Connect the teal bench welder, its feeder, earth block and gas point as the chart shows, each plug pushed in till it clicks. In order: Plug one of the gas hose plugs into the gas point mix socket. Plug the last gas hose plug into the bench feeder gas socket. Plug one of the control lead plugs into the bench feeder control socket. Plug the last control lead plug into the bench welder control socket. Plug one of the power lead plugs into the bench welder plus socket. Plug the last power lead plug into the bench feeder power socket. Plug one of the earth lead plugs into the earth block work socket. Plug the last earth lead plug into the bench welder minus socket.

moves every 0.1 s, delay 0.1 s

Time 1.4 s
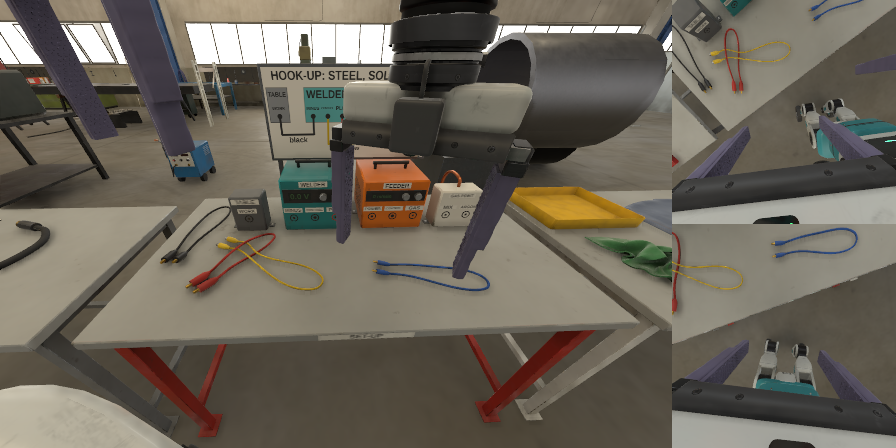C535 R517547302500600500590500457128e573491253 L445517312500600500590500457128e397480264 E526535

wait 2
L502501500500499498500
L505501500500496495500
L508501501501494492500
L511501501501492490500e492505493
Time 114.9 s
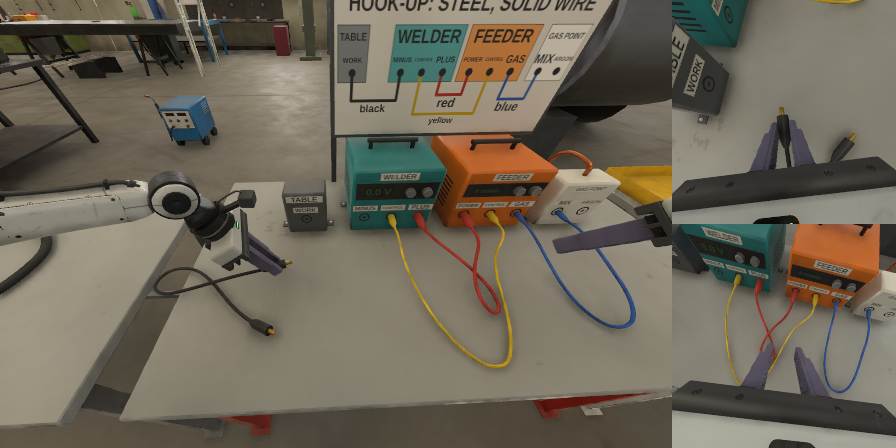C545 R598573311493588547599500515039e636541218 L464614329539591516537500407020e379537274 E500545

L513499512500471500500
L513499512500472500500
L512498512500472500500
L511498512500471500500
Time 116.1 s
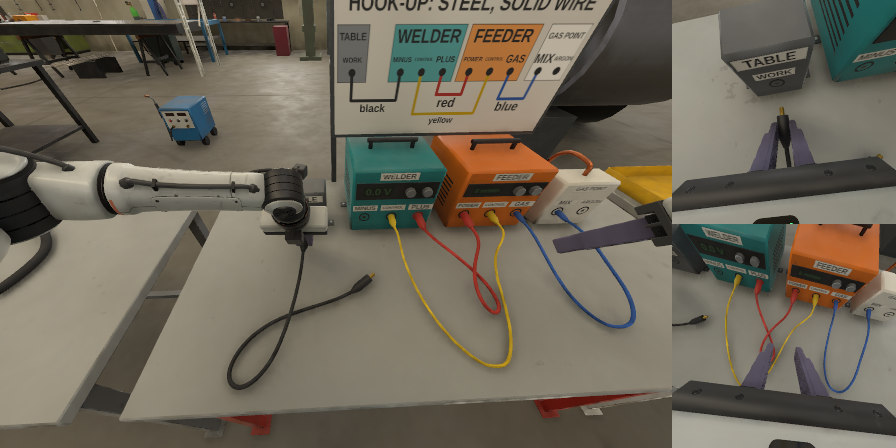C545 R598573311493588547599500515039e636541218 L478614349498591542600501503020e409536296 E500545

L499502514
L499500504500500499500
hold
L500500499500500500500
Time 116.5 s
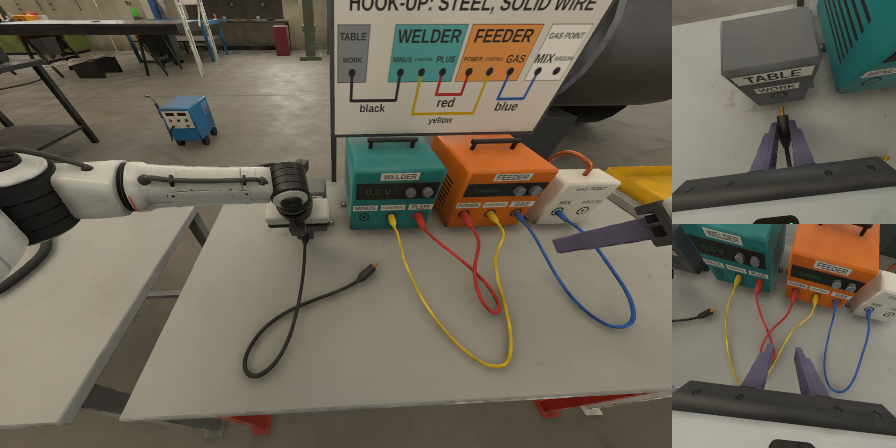C545 R598573311493588547599500515039e636541218 L478614355498591542600500505020e412538297 E500545

hold
hold
L500500507
L500499514501500500500
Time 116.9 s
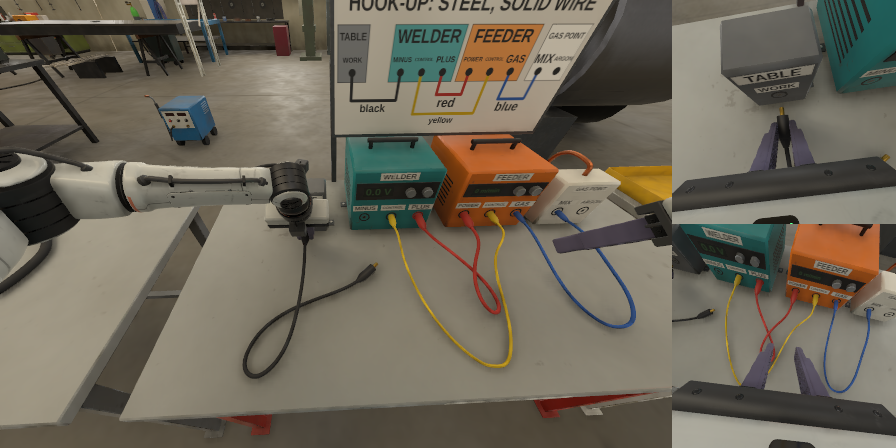C545 R598573311493588547599500515039e636541218 L478615355498591542600500504020e412538297 E500545

L500499513
L500500510
L500500508
L500499507
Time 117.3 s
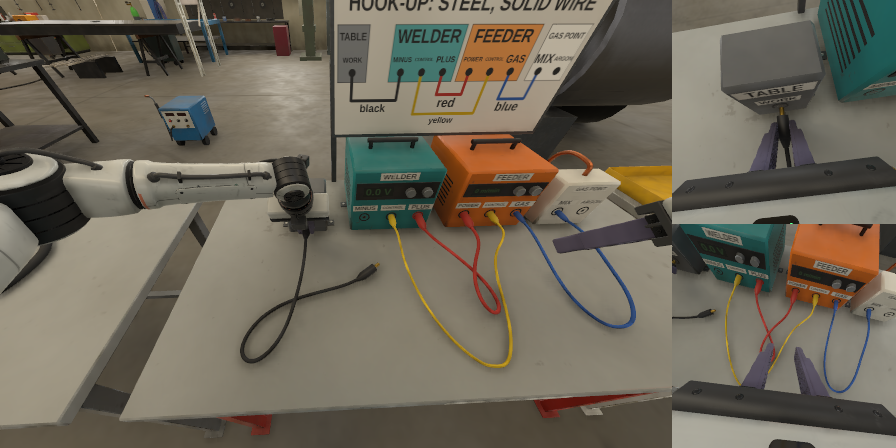C545 R598573311493588547599500515039e636541218 L478615360498590543600500504020e413538298 E500545

L500499506
L500500507
L501500505
hold
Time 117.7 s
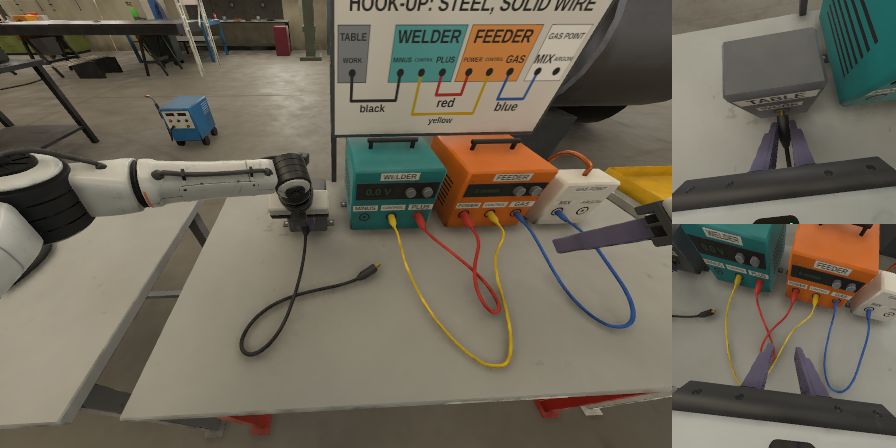C545 R598573311493588547599500515039e636541219 L477614363498590543600500505020e414539298 E500545

hold
hold
L501500505
L501500508
R500500501 L501500510e503496501
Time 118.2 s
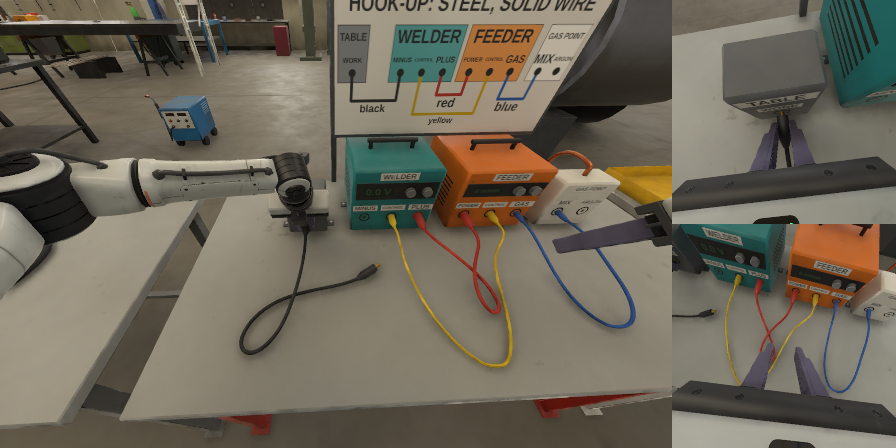C545 R598573311493588547599500515039e636541219 L477614363498590542600500505020e415539298 E500545

L500500512e504497501
L500501514
L500501514
L500501513
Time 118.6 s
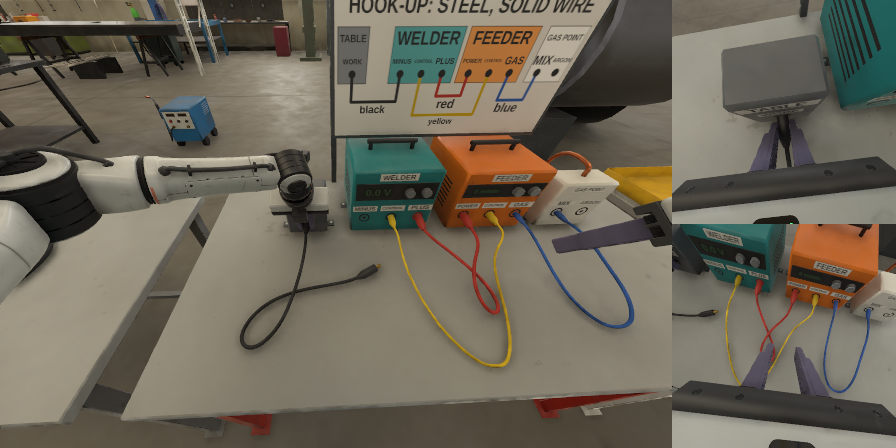C545 R598573312493588547599500515039e636541219 L477615365498591541600500505020e416539299 E500545

hold
hold
L500501509
L500501505
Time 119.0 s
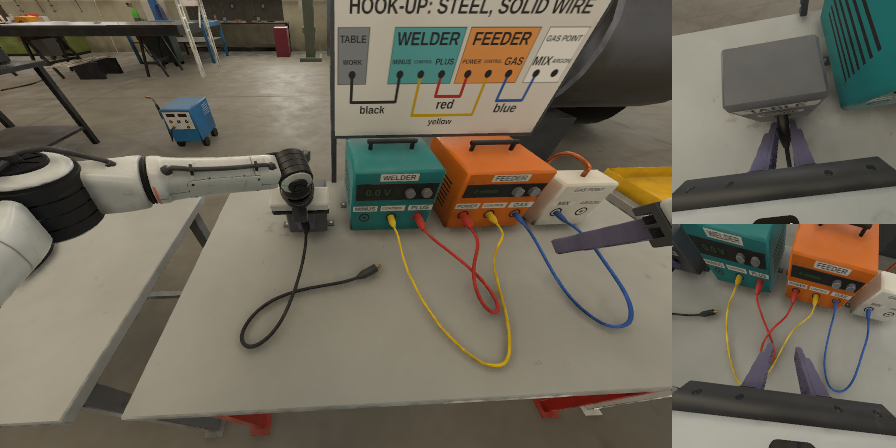C544 R598573312493588547599499515039e636541219 L478615365498591541600501505020e417539300 E500545

L501501501
L501501498
L501500497
hold
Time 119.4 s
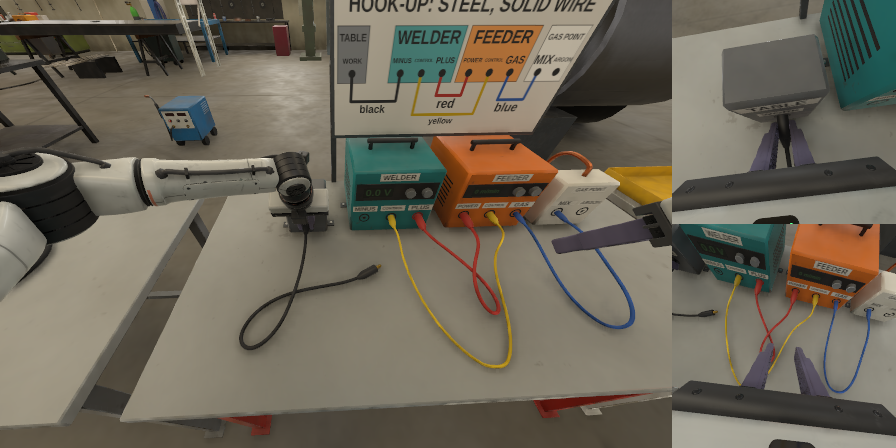C545 R598573311493588547599500515039e636541218 L477615364498590543600500505020e415539298 E500545

hold
L501500498500500500516
hold
hold
L501500497
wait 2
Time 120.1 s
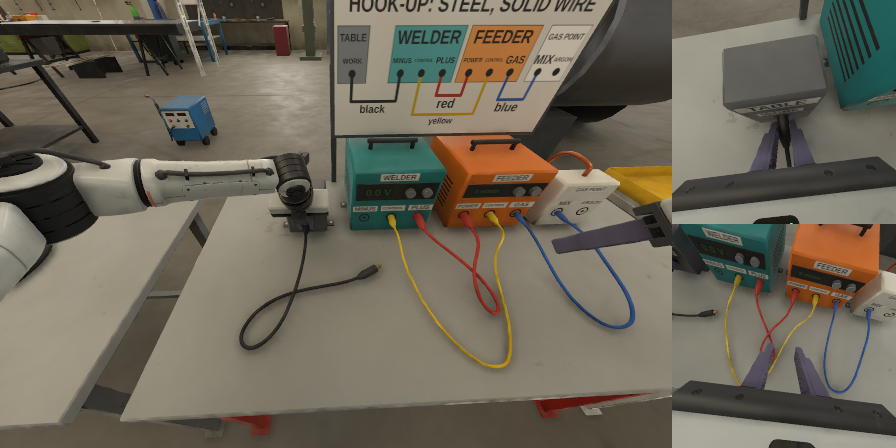C545 R598573311493588547599500515039e636541218 L477615364498590544600500505020e415539298 E500545

hold
hold
L500494497
L500483491
